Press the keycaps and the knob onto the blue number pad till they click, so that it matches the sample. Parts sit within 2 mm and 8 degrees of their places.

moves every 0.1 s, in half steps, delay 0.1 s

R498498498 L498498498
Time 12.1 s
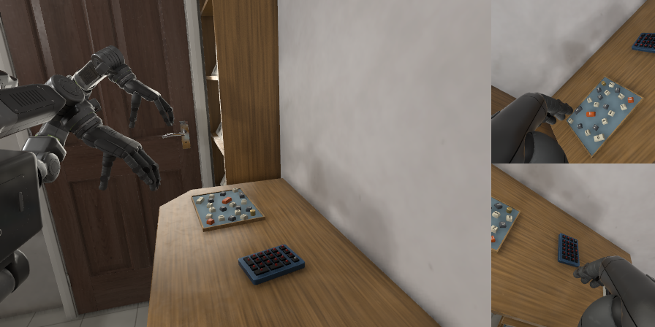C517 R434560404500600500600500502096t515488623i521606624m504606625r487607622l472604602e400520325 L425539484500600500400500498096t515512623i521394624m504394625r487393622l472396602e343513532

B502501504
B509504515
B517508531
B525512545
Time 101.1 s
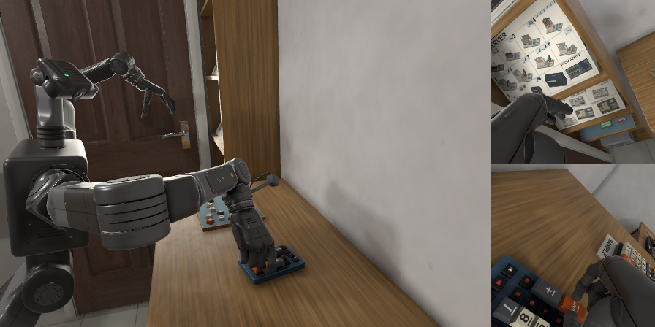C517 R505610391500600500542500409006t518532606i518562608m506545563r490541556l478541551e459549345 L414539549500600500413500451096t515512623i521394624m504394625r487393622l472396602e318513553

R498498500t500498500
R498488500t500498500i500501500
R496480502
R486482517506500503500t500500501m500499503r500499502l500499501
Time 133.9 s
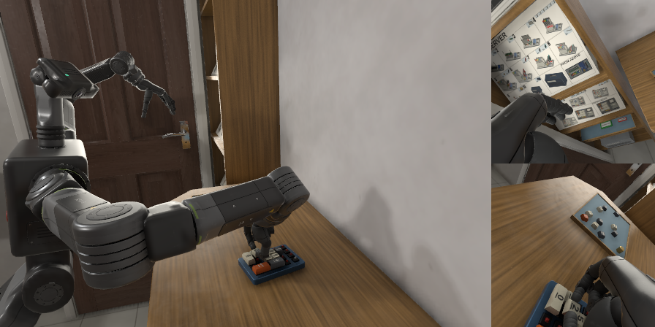C517 R503607401499600500459500591005t518532607i518560609m507545563r490543556l478542551e454558338 L414539549500600500413500451096t515512623i521394624m504394625r487393622l472396602e318513553

hold
hold
R498504500500502498500
R500508498
R500508496500502500500
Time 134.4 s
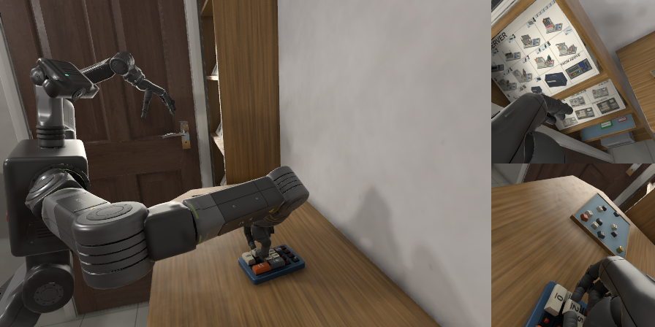C517 R503607401500600500459500591005t518532607i518560609m507545563r490543556l478542551e454558338 L414539549500600500413500451096t515512623i521394624m504394625r487393622l472396602e318513553

R500506498
hold
R498500502
hold
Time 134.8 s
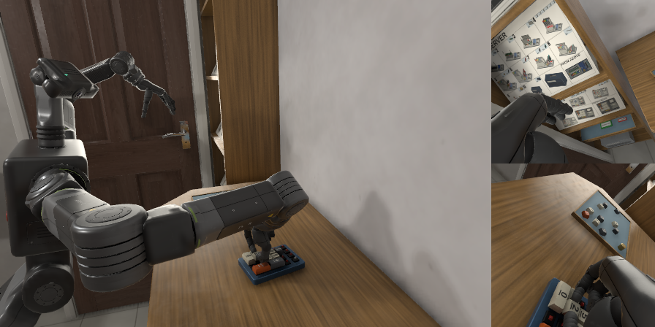C517 R504609401500600500460500592005t518532607i518560609m507545563r490543556l478542551e453558338 L414539549500600500413500451096t515512623i521394624m504394625r487393622l472396602e318513553

hold
Rt500508496i502491495
Rt500503499i501497499
Rt500499500i500501500
Rt500498500
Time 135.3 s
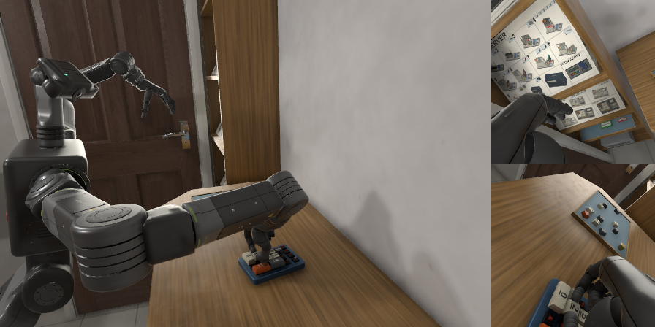C517 R504609401500600500460500592006t518532607i518560608m507545563r490543556l478542551e453558338 L414539549500600500413500451096t515512623i521394624m504394625r487393622l472396602e318513553

Rt500497500i499503500
hold
Rt500499500i499503501
Rt500501500i499503501
hold
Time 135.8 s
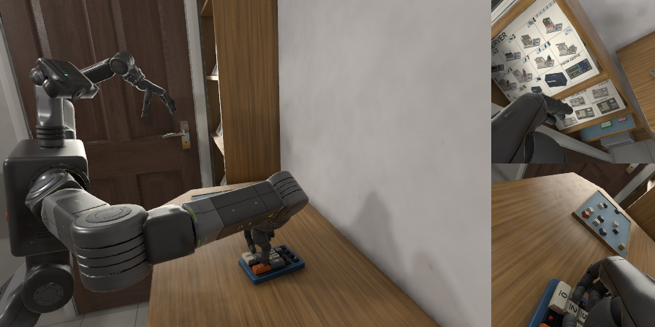C517 R503609401500600500460500592009t518529607i518562608m507545563r490543556l478542551e453558338 L414539549500600500413500451096t515512623i521394624m504394625r487393622l472396602e318513553

R500492500
R502488498
R511490487492500497500i500501500m500499503r500499502l500499501
R518494476487500493500i500500499m500500506r500496504l501497503
R514500481489500495500t500500499m500498507r500499505l500499504
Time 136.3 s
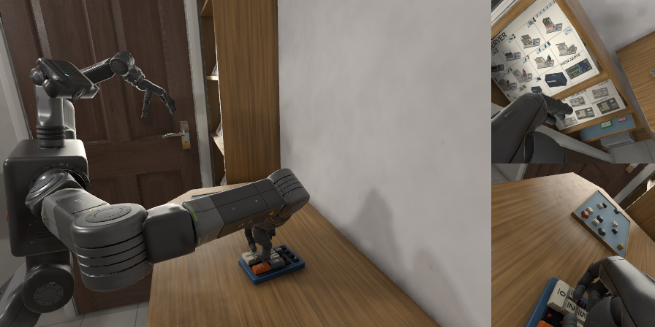C517 R505608400501600498460502592009t518530607i517564609m507544564r490543556l478542551e454558338 L414539549500600500413500451096t515512623i521394624m504394625r487393622l472396602e318513553

R505506491i500499499m500500506r500499503l501499503
R498510500m500500505r500501505l501500506
R498510502
R498512500
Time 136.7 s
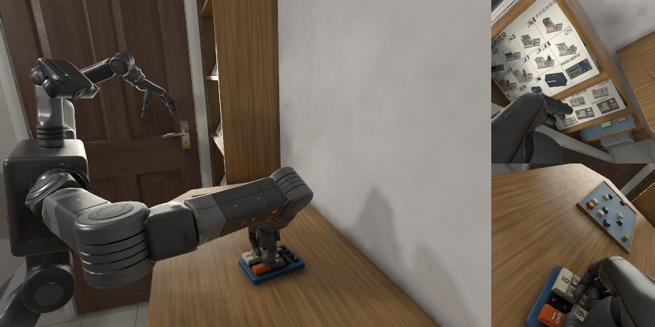C517 R507609397503600494460507591008t518530606i518563607m507543572r490541561l479539556e454558339 L414539549500600500413500451096t515512623i521394624m504394625r487393622l472396602e318513553

R498514498i500501502r500500502l500500501
R500514498r500499501
Ri499503503
Ri499503504r500499501
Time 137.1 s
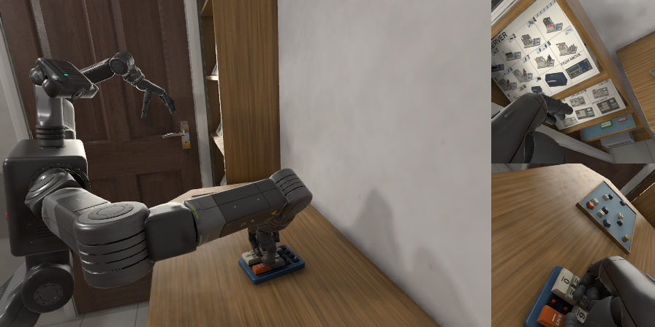C517 R507609397503600494460506591008t518530606i518561605m507544573r490541565l479539559e454558339 L414539549500600500413500451096t515512623i521394624m504394625r487393622l472396602e318513553

Ri499504504
R500510496i499505505
R500498496
R498486498i499505505
R489476515500504500500
